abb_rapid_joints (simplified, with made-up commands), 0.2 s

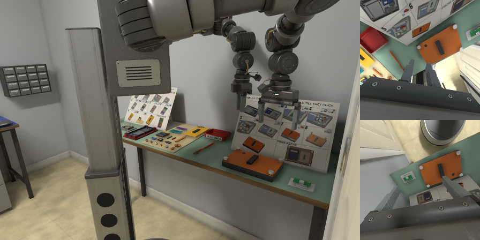R joints 102 11 -118 98 -63 8 142, 512 -105 1042, 0 0 -100, -56 83 0, 110. L joints 101 16 -116 110 -64 3 2, 469 123 1041, 0 0 -100, 0 -100 0, 30. Torso joints 880. Base. Camera 83 -805 1299, 11 95 -30, 99 -13 -4
T_ROB_R: MoveAbsJ [101.6,11.3,-118.0,98.4,-63.1,7.5,141.8], v10, fine, tool0;
T_ROB_R: g_MoveTo 110.0;
T_ROB_L: MoveAbsJ [101.4,15.5,-116.5,109.7,-64.2,2.8,2.2], v10, fine, tool0;
T_ROB_L: g_MoveTo 29.8;
Set_torso [880.3];
Set_base [0.0,0.0,0.0];

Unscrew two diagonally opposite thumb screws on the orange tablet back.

T_ROB_R: MoveAbsJ [102.0,11.4,-117.8,98.6,-63.3,7.8,142.0], v150, fine, tool0;
T_ROB_L: MoveAbsJ [101.8,15.6,-116.4,110.0,-64.3,3.1,2.4], v150, fine, tool0;
Set_torso [854.4];
